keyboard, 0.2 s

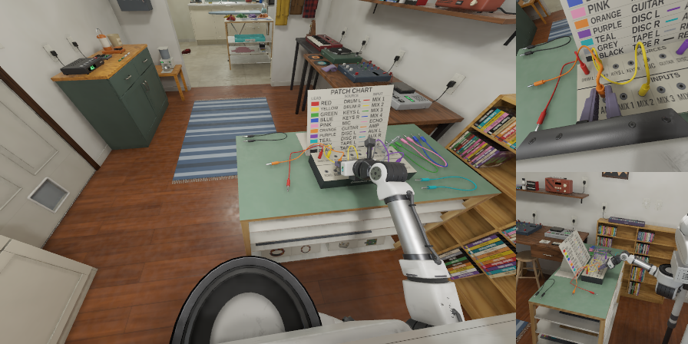R 329 490 482, -10 61 78, 99 0 13, 13. Base. Camera 1357, 0 75 66, 100 0 0

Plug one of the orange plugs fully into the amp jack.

> x13
